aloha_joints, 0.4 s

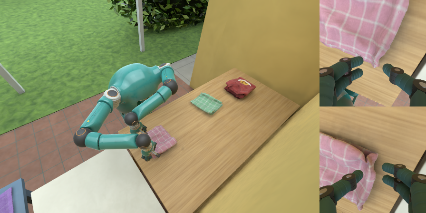R joints 112 82 -69 106 -70 86 -55, 498 -219 881, -5 20 -98, 28 -94 -21, 32, tips 0 -25 146, 12 24 146, -12 24 146. L joints 149 3 -91 67 -58 90 13, 354 -199 880, -5 19 -98, 22 -96 -19, 32, tips 0 25 145, 12 -24 146, -12 -24 146. Torso joints 336. Base. Camera 811 -430 1763, -49 42 -76, 63 77 2
[2.597, 0.052, -1.584, 1.167, -1.013, 1.566, 0.227, 0.26, 0.000, 0.025, 0.145, 0.012, -0.024, 0.146, -0.012, -0.024, 0.146, 1.949, 1.423, -1.197, 1.851, -1.223, 1.497, -0.965, 0.25, 0.000, -0.025, 0.146, 0.012, 0.024, 0.146, -0.012, 0.024, 0.146, 0.336, 0.000, 0.000, 0.000]

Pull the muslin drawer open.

[2.623, 0.166, -1.542, 1.319, -1.020, 1.519, 0.257, 0.26, 0.000, 0.025, 0.145, 0.012, -0.024, 0.146, -0.012, -0.024, 0.146, 2.004, 1.420, -1.179, 1.850, -1.228, 1.581, -0.960, 0.25, 0.000, -0.025, 0.145, 0.012, 0.024, 0.146, -0.012, 0.024, 0.146, 0.336, 0.000, 0.000, 0.000]
